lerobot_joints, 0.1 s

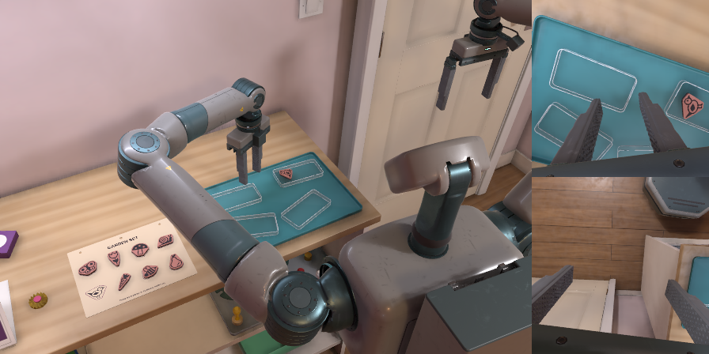R joints -8 134 23 108 135 -86 29, 455 -396 316, 0 0 -100, 0 100 0, 128. L joints 106 28 -102 95 -76 85 97, 627 124 88, -1 0 -100, 54 -84 -1, 51. Torso joints 579. Base. Camera -389 473 1073, 68 -27 -68, -37 -93 0
{"right_j1.pos": -8.1, "right_j2.pos": 134.5, "right_j3.pos": 23.2, "right_j4.pos": 107.6, "right_j5.pos": 134.9, "right_j6.pos": -85.9, "right_j7.pos": 28.7, "right_grip.pos": 100, "left_j1.pos": 105.7, "left_j2.pos": 28.2, "left_j3.pos": -102.2, "left_j4.pos": 94.6, "left_j5.pos": -76.4, "left_j6.pos": 84.5, "left_j7.pos": 96.9, "left_grip.pos": 40, "t1.pos": 579.2, "forward.pos": 0.0, "left.pos": 0.0, "turn_left.pos": 0.0}

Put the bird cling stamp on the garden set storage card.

{"right_j1.pos": -8.0, "right_j2.pos": 134.4, "right_j3.pos": 23.1, "right_j4.pos": 107.6, "right_j5.pos": 135.0, "right_j6.pos": -86.0, "right_j7.pos": 28.7, "right_grip.pos": 100, "left_j1.pos": 104.3, "left_j2.pos": 19.7, "left_j3.pos": -101.5, "left_j4.pos": 87.9, "left_j5.pos": -76.6, "left_j6.pos": 83.9, "left_j7.pos": 100.0, "left_grip.pos": 40, "t1.pos": 579.3, "forward.pos": 0.0, "left.pos": 0.0, "turn_left.pos": 0.0}
